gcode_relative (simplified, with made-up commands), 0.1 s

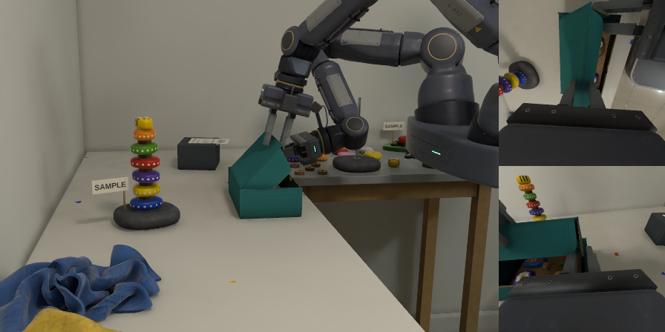R 526 -129 93, 97 1 -24, 1 -100 0, 18. L 531 -13 151, 25 1 -97, -97 -1 -25, 25. Base. Camera 773 1319 407, -13 -97 -22, -99 14 1

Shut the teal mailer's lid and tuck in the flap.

T1 G91 G1 X-11.2 Y-0.8 Z2.7 A0.0 B0.0 C0.0 S18.3
T2 G91 G1 X0.0 Y0.0 Z0.0 A0.0 B0.0 C0.0 S21.6
